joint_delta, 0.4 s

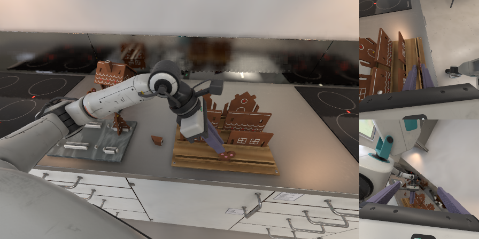R joints 19 50 61 133 -40 88 -21, 234 -238 414, 36 93 -7, 88 -32 35, 128. L joints 57 40 -52 120 -104 79 -1, 432 40 88, 19 -54 -82, -94 -34 1, 17. Torso joints 391. Base. Head 25 44. Camera 144 35 455, 64 31 -70, 43 -90 0

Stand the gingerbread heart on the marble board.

L496498496499493496502500 B500500500 E500500
